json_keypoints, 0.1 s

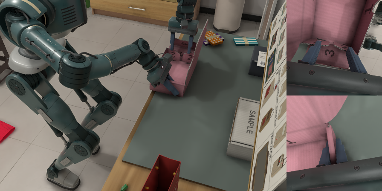R 558 -100 33, 69 0 -72, 0 -100 0, 10. L 519 106 78, 1 -17 -98, -100 0 -1, 60. Base. Camera 754 -1030 851, -25 70 -67, 94 33 0
{"right": {"points": [475.3, -100.4, 119.2, 558.5, -85.5, 32.7, 558.5, -115.2, 32.7]}, "left": {"points": [517.8, 126.9, 196.3, 479.0, 106.0, 77.7, 559.3, 105.8, 78.6]}, "base": [0.0, 0.0, 0.000]}

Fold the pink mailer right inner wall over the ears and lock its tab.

{"right": {"points": [476.4, -103.9, 100.5, 560.3, -88.8, 14.9, 560.5, -117.0, 14.8]}, "left": {"points": [519.9, 126.3, 188.6, 479.2, 105.8, 70.5, 559.8, 105.9, 70.2]}, "base": [0.0, 0.1, 0.000]}
